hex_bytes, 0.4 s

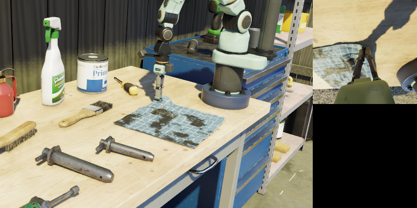R 44 427 1287, 0 100 0, 40 0 92, 2. Camera 469, 3 34 94, 100 -8 0

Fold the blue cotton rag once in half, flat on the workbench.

71B6F470274281E53CFA2
